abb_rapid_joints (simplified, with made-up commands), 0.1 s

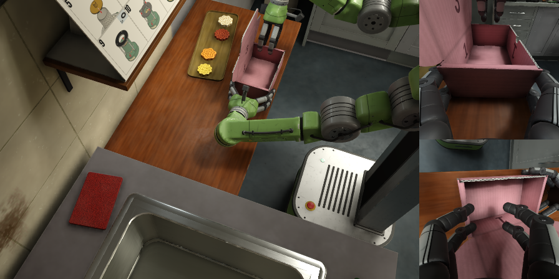R joints -4 -10 63 61 80 -143 -21, 504 -76 921, 0 37 -93, 1 93 37, 45, tips 18 -31 147, 18 30 146, -18 31 146, -18 -31 147. L joints 15 2 43 30 111 -122 23, 504 71 848, 0 -95 -31, -100 0 0, 121, tips 18 70 146, 18 -68 147, -18 -66 147, -18 67 147. Torso joints 715. Base. Camera 342 874 1831, 19 -49 -85, -93 -37 0
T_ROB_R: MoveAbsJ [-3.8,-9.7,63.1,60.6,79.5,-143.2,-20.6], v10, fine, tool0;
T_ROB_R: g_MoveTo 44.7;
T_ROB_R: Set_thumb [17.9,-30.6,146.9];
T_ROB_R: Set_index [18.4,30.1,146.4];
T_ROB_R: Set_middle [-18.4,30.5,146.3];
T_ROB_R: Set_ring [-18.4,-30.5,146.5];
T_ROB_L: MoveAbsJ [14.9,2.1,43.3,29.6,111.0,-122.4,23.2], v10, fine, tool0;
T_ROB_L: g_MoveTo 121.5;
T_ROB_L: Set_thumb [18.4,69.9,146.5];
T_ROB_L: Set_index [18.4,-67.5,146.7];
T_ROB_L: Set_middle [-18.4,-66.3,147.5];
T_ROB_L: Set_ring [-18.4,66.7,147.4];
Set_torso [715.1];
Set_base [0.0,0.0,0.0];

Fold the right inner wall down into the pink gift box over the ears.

T_ROB_R: MoveAbsJ [-3.3,-9.4,61.3,60.9,80.5,-140.3,-22.5], v80, fine, tool0;
T_ROB_R: Set_index [18.4,29.9,146.5];
T_ROB_R: Set_middle [-18.4,30.7,146.3];
T_ROB_R: Set_ring [-18.4,-30.3,146.1];
T_ROB_L: MoveAbsJ [14.8,2.1,43.2,29.6,110.9,-122.4,23.2], v10, fine, tool0;
T_ROB_L: g_MoveTo 107.6;
T_ROB_L: Set_thumb [18.4,68.9,147.5];
T_ROB_L: Set_index [18.4,-64.5,147.7];
T_ROB_L: Set_middle [-18.4,-65.3,147.5];
T_ROB_L: Set_ring [-18.4,65.4,147.5];
